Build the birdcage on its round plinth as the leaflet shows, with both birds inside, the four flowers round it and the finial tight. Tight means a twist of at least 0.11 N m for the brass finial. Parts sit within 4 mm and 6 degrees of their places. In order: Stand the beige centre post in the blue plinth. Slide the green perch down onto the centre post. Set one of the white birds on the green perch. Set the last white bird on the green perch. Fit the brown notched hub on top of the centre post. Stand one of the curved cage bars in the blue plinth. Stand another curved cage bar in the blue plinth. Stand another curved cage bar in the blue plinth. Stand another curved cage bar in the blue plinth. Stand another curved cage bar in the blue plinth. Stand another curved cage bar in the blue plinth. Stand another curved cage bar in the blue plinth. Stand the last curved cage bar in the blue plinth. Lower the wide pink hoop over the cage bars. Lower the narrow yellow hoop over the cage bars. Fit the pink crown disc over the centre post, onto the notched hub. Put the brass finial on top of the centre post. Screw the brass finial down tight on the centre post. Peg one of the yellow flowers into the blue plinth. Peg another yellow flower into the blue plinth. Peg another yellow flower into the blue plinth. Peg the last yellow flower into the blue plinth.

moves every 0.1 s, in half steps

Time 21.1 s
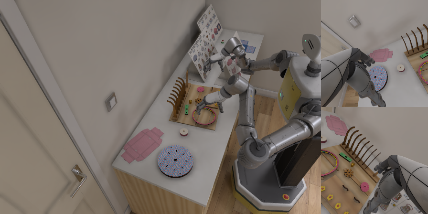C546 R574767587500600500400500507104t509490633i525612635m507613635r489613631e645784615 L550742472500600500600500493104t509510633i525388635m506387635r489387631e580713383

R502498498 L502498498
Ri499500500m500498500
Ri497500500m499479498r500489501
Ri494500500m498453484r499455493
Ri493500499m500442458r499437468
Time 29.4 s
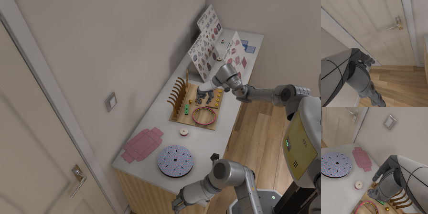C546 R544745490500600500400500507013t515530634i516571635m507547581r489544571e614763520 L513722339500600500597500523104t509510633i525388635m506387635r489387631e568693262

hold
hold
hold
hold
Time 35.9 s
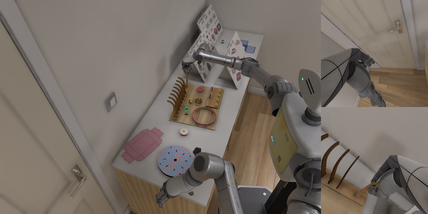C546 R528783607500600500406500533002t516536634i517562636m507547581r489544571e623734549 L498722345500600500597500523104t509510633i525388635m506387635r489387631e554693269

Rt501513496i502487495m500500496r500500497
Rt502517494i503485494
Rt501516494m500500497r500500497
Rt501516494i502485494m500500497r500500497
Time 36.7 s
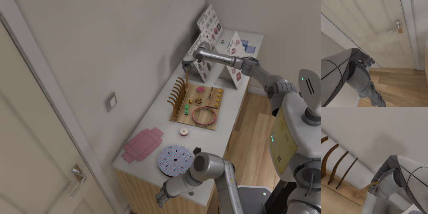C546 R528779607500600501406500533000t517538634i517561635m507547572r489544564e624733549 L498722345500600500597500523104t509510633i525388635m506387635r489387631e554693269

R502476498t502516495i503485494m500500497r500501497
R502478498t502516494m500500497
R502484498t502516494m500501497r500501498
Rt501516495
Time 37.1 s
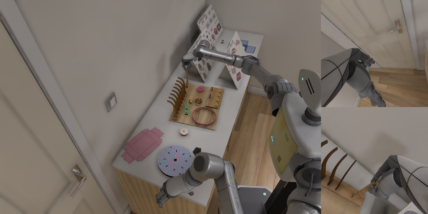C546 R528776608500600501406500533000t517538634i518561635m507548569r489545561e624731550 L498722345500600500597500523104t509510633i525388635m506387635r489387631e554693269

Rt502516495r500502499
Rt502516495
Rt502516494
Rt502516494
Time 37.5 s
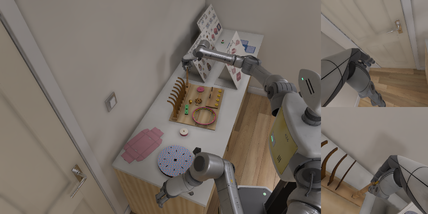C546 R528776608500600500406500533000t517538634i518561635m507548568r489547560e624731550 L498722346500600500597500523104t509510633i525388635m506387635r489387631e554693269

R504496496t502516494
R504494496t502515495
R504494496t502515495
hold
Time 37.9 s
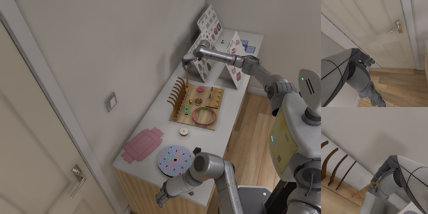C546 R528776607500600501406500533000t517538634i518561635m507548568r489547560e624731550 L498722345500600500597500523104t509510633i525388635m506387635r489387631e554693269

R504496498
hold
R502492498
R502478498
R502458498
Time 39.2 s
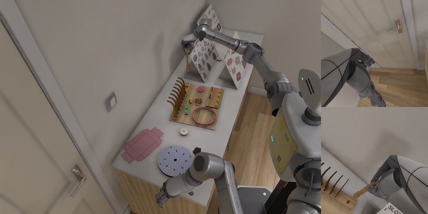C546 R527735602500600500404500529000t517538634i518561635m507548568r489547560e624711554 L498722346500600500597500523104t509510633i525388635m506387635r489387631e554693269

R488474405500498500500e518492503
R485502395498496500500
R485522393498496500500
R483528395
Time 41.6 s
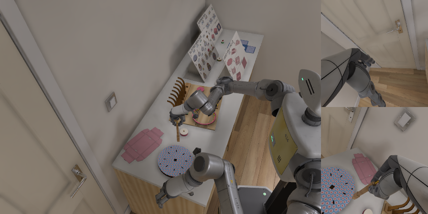C546 R503767466499600500401499516000t517539633i518561635m507548568r489547560e581750526 L498722345500600500597500523104t509510633i525388635m506387635r489387631e554692269

R486526407
R489524417500498500500
R490522431
R494520446
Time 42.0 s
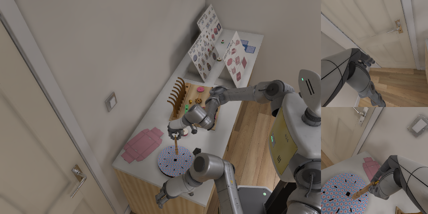C546 R500773447499600500401499514000t517539633i518561635m507548568r489547560e571756513 L498722345500600500597500523104t509510633i525388635m506387635r489387631e554692269

R497520464t504515495
R498516480
R501508492t504515495
Rt504515495e496496502
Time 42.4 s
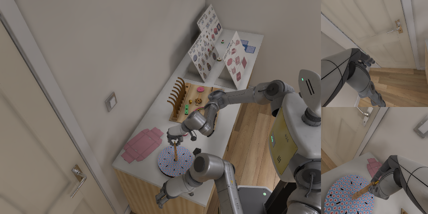C546 R499776441499600500401499514000t517539634i518561635m507548568r489547560e569759508 L498722345500600500597500523104t509510633i525388635m506387635r489387631e554692269

Rt505516495
Rt505516495
Rt505516495
Rt505516495
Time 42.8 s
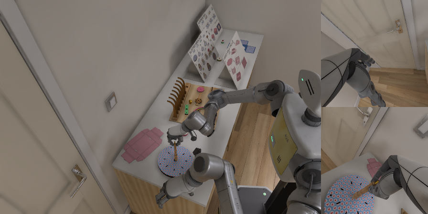C546 R499776441499600500401499514000t517539634i518561635m507548568r489547560e569758509 L498722345500600500597500523104t509510633i525388635m506387635r489387631e554693269

R502500502t505516495
R502500504t505516494
Rt505516494
R502498502t505516494
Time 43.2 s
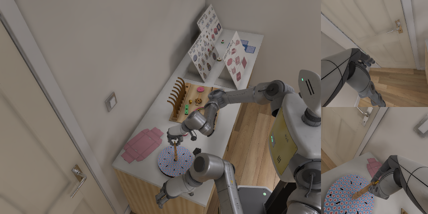C546 R499777442499600500401499514000t517539634i518561635m507548568r489547560e569758509 L498722345500600500597500523104t509510633i525388635m506387635r489387631e554693269

Rt505515495
Rt505515495
Rt505515495
R502498502t505515495
Rt505515495
Rt505515495
Rt505515495
R502500500500500502500t505515495
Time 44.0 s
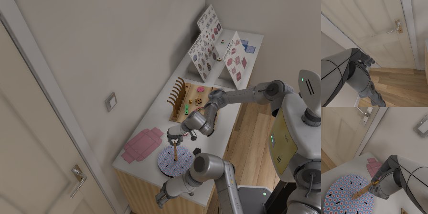C546 R499777442499600500401499514000t517539634i518561635m507548568r489547560e569758509 L498722345500600500597500523104t509510633i525388635m506387635r489387631e554693269

R502504500t505515495
R500506500502502502500t505515495
R500506500502502504500t505515495
R502506500t505515495
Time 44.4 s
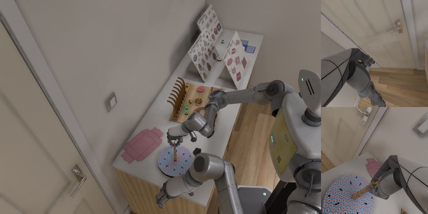C546 R499778442497600501401497515000t517539634i518561635m507548568r489547560e570759509 L498722345500600500597500523104t509510633i525388635m506387635r489387631e554693269

R502504500t506515495
R502502500502500500500t506515495
R502502500t506515495
R502504502t506515495
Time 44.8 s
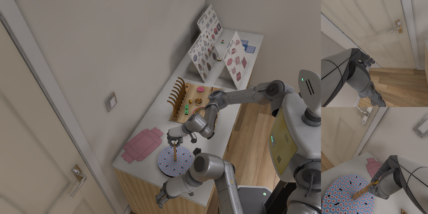C546 R499779441497600502401496515000t517539634i518561635m507548568r489547560e570759508 L498722345500600500597500523104t509510633i525388635m506387635r489387631e554693269

R502506502t506515495
R502504502t506515495
Rt506515495
Rt506515495
Rt506515495
Rt506515495
R502500502t506515495
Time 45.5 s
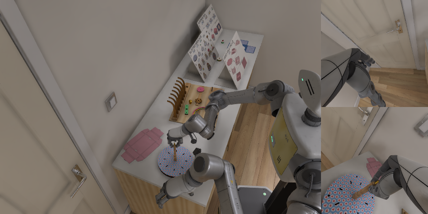C546 R499780441497600502401496515000t517539634i518561635m507548568r489547560e570760508 L498722345500600500597500523104t509510633i525388635m506387635r489387631e554693269

R502506502t506515495
R502510500t506515495
R502512500t506515495
R504510502t506515495
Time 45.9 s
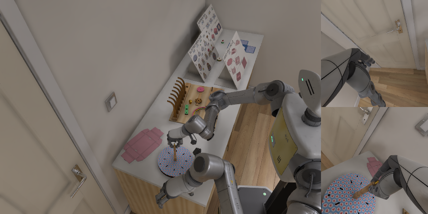C546 R499782441497600502401496515000t517539634i518561635m507548568r489547560e571761508 L498722345500600500597500523104t509510633i525388635m506387635r489387631e554693269

Rt506515495
R502498500t506515495
Rt506515495
Rt506515495
Rt504509497i501491497
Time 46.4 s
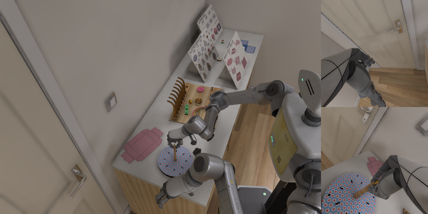C546 R499783441497600502401496515000t517539634i518561635m507548568r489547560e571761508 L498722345500600500597500523104t509510633i525388635m506387635r489387631e554693269

Rt501502500i500498500
Rt500499500i500501500
hold
Rt500499499i500501499
Rt500499500
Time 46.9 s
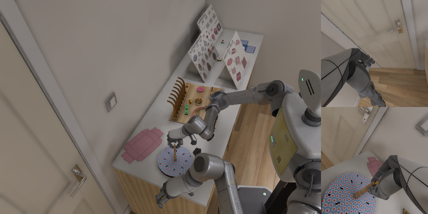C546 R499783441497600502401496515003t516537634i518563636m507548568r489547560e571761508 L498722345500600500597500523104t509510633i525388635m506387635r489387631e554693269

Rt500496500i500504500
Rt499495500i499506500m500501503r500498504
Rm500500505r500499505
Rt500498500m500497506r500499506
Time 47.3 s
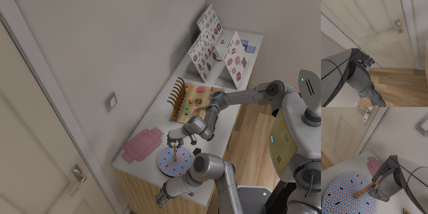C546 R499783441497600502401496515010t516532634i517569635m507549571r489546563e571761508 L498722345500600500597500523104t509510633i525388635m506387635r489387631e554693269

Ri499501500m500498507r500499506
R502492502m500501504
R504484506m500501504r500498504
R505480516
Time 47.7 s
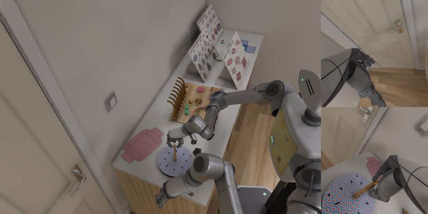C546 R499782442497600502401496515011t515532634i517570635m507548577r489544570e571761509 L498722345500600500597500523104t509510633i525388635m506387635r489387631e554693269

R509480535
R515480559498500500500m499500502
R521480581t499496500i499504500e545476565
R524482594498500500500m500500501e556466576
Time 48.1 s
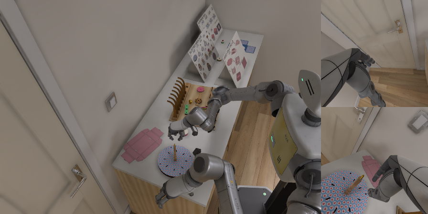C546 R501778451496600501401496515011t515532634i517570635m507547579r489543571e578757518 L498723345500600501597500523104t509510633i525388635m506387635r489387631e554693269

R524484600498500500500i500503500
R524484602498498498500
R524482602498498498500
R522482601498500500500
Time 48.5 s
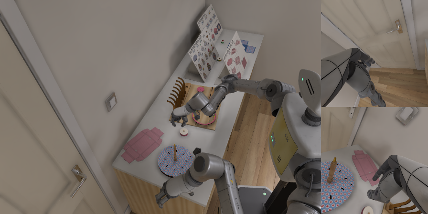C546 R506775473497600499401497514016t515528634i517574635m507547580r489543571e594748535 L498722345500600500597500523104t509510633i525388635m506387635r489387631e554693269

R524484600498500500500
R524484600498500500500
R524484600498500500500
R524484600498500500500e572434540
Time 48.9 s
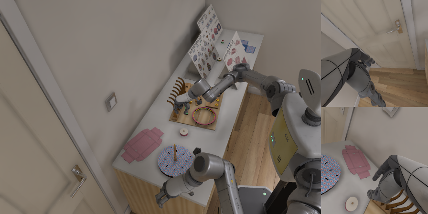C546 R511771499497600497401497514016t515528634i517574635m507547580r489543571e611737546 L498722345500600500597500523104t509510633i525388635m506387635r489387631e554693269

R524484602498500500500e569430534
R524482602498498500500e564434525
R524482600498498498500
R524484600498500498500
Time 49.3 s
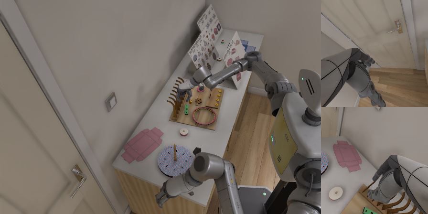C546 R516768518497600495401498513016t515528634i517574635m507547580r489543571e627721552 L498722345500600500597500523104t509510633i525388635m506387635r489387631e554692269

R524486598498500500500
R524490598498500500500
R524502596
R523526590498500500500
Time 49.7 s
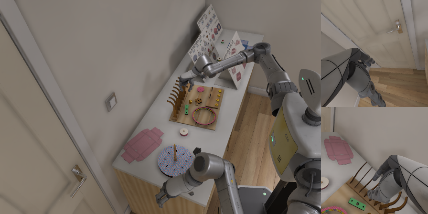C546 R521766543498600493401499512016t515528634i517574635m507547580r489543571e636710554 L498722345500600500597500523104t509510633i525388635m506387635r489387631e554693269

R520552577
R514576553500500500500
R508592529500500498500
R505600510
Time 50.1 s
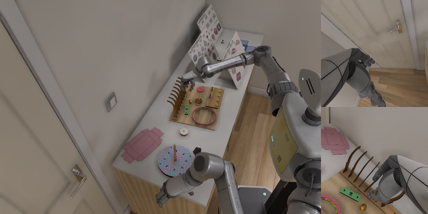C546 R524782556499600491401500512016t515528634i517574635m507547580r489543571e637717553 L498722346500600500597500523104t509510633i525388635m506387635r489387631e554693269

R502598500500498500500
R502590496498498500500
R504578496
R502564496
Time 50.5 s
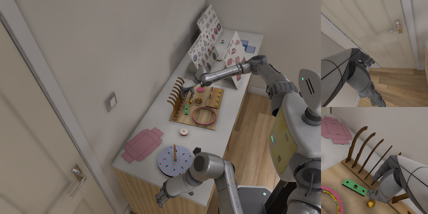C546 R524803557499599489401501511016t515528634i517574635m507547580r489543571e635731550 L498722346500600500597500523104t509510633i525388635m506387635r489387631e554693269

R502552496
R502538496
R502522498
R502508500
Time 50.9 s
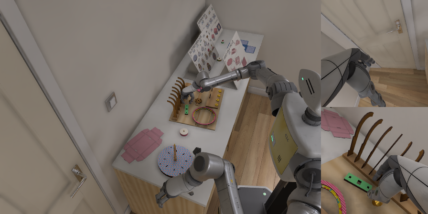C546 R524812556499599490401500511016t515528634i517574635m507547580r489543571e634738548 L498722345500600500597500523104t509510633i525388635m506387635r489387631e554693269

hold
hold
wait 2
R502496496
hold
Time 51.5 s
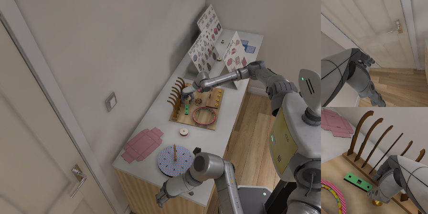C546 R524812556499599490401500511016t515528634i517574635m507547580r489543571e634738547 L498722345500600500597500523104t509510633i525388635m506387635r489387631e554693269

R502496496
hold
hold
R510498497500500496500
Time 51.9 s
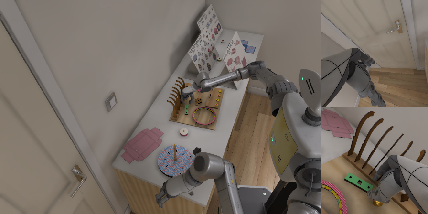C546 R524812556499599490401500511016t515528634i517574635m507547580r489543571e634738547 L498722345500600500597500523104t509510633i525388635m506387635r489387631e554693269

R520502496499500492500
R524506494499498488500
R522510494497498484500
R514510497499498486500
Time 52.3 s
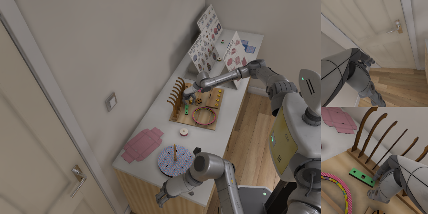C546 R529814555508599488401509510016t515528634i517574635m507547580r489543571e634736548 L498722345500600500597500523104t509510633i525388635m506387635r489387631e554693269

R508510497499498490500
R508506495
R511502493
R514500495
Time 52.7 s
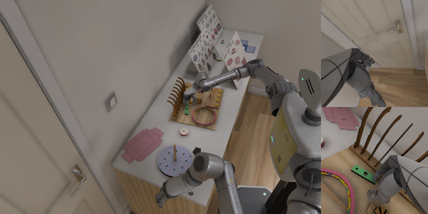C546 R530816555512599488401513509016t515528634i517574635m507547580r489543571e633735549 L498722345500600500597500523104t509510633i525388635m506387635r489387631e554693269

R514498495
R508490495500502504500i499501500
R500482498501502510500
R488480501501502514500
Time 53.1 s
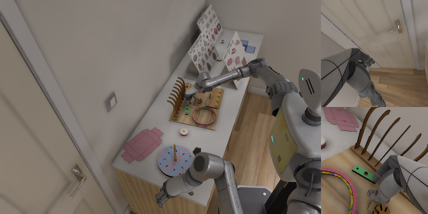C546 R532815554510599488401511510017t515528634i516574635m507547580r489543571e636734549 L498722346500600500597500523104t509510633i525388635m506387635r489387631e554693269

R482486501503502514500
R482490501503500512500
R486494501501500510500
R492496501
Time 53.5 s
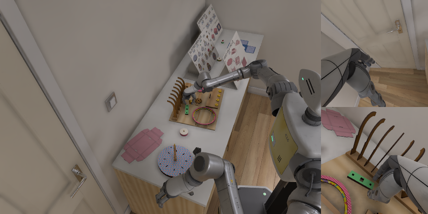C546 R527812555500599489401501511017t515528634i516574635m507547580r489543571e636737548 L498722345500600500597500523104t509510633i525388635m506387635r489387631e554693269

hold
hold
hold
R512502497500500494500
R520508496499498486500
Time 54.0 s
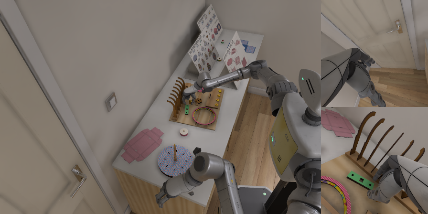C546 R528813555501599489401502511017t515528634i516574635m507547580r489543571e636737548 L498722345500600500597500523104t509510633i525388635m506387635r489387631e554693269

R516514497499498482500
R510516497499498482500
R508510495
R508500497
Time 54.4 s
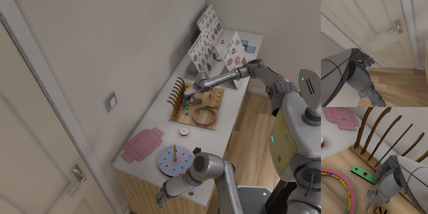C546 R530816555512599488401513509017t515528634i516574635m507547580r489543571e633735549 L498722345500600500597500523104t509510633i525388635m506387635r489387631e554693269

R512500495
R512500495
R506492498500500504500i501499500
R500482498501500508500
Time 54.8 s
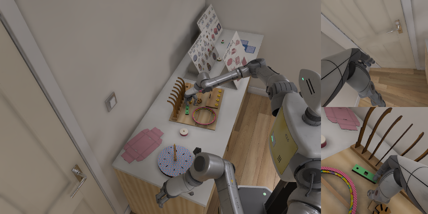C546 R532815554511599488401512509017t515528634i516574635m507547580r489543571e635735549 L498722345500600500597500523104t509510633i525388635m506387635r489387631e554693269

R490480501501502512500
R482484501501502516500
R482490501501502514500i499500500
R486494501503502510500
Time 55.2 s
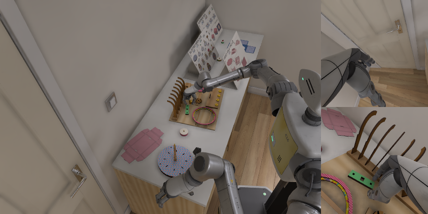C546 R528812555501599489401502511017t515528634i517574635m507547580r489543571e636736548 L498722345500600500597500523104t509510633i525388635m506387635r489387631e554693269

R492498501
R498498498500500502500
hold
hold
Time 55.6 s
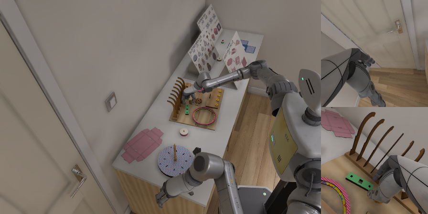C546 R526812555499599490401500511017t515528634i516574635m507547580r489543571e636737548 L498722346500600500597500523104t509510633i525388635m506387635r489387631e554693269

R514502497499498492500
R524506496499498484500
R520512496499498482500
R512516497499498484500
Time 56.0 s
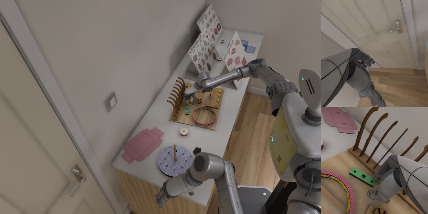C546 R530814555508599489401509510017t515528634i516574635m507547580r489543571e635735549 L498722345500600500597500523104t509510633i525388635m506387635r489387631e554693269

R510510495499498490500
R512500495
R510492495500500504500
R502482498501502510500
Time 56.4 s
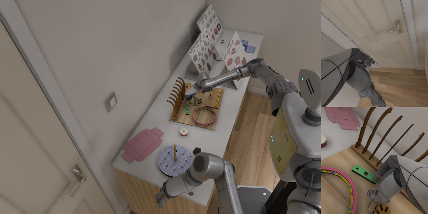C546 R532815554511599488401512509017t515528634i516574635m507547580r489543571e635734549 L498722345500600500597500523104t509510633i525388635m506387635r489387631e554693269

R490480501501502514500
R480484502501502514500
R480492502501502512500
R484494501503500510500
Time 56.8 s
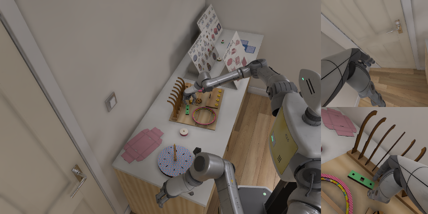C546 R528812555502599489401503510017t515528634i516574635m507547580r489543571e636736548 L498722345500600500597500523104t509510633i525388635m506387635r489387631e554693269

R494496500502500506500
hold
hold
hold
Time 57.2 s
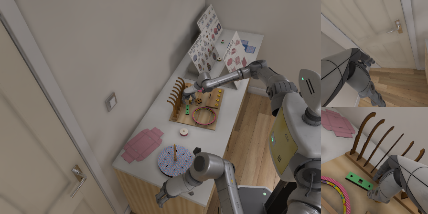C546 R527812555499599490401500510017t515528634i516574635m507547580r489543571e636737548 L498722345500600500597500523104t509510633i525388635m506387635r489387631e554693269

R498512500
R494528502
R496530500498500500500
R498524500
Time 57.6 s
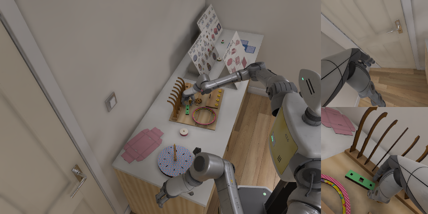C546 R526817556499599489401500510017t515528634i516574635m507547580r489543571e634740547 L498722345500600500597500523104t509510633i525388635m506387635r489387631e554693269

R502514500
Ri500499500
R502508500500502498500t500504500i500496500
hold
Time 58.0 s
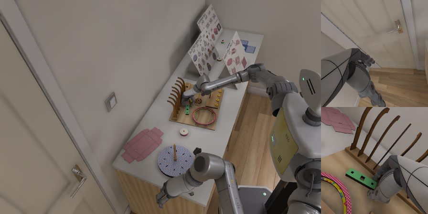C546 R526820556499599489401500511015t515528634i516573635m507546579r489543571e634742546 L498722345500600500597500523104t509510633i525388635m506387635r489387631e554693269

R502496498500500500500i500496500
Rt500503500i500495500
hold
Rt500499500i500499500
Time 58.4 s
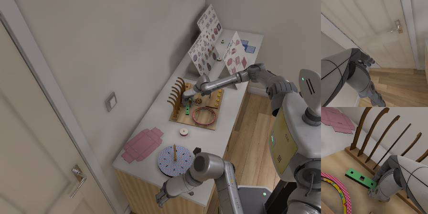C546 R526819556498599489401500511010t515531634i516569636m507547579r489543571e634742546 L498722345500600500597500523104t509510633i525388635m506387635r489387631e554693269

Rt500505499i501494498m500501500r500500499
Rt501512497i502488496m500500497r500500497
Rt502517495i503484495m500500496
Rt501516495r500500497
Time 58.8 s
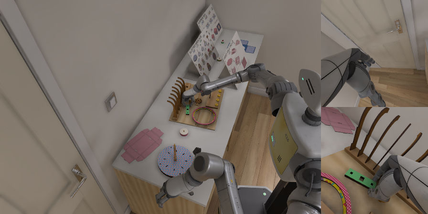C546 R526819556498599489401500511009t516532634i517567635m507547577r489543568e634742546 L498722345500600500597500523104t509510633i525388635m506387635r489387631e554693269

Rt501516495i502485495m500500497r500500497
R502496498t501510497i501489497m500500497r500500497
R502488498t500506499i500494499m500500497r500500497
R502478498m500500497r500501497
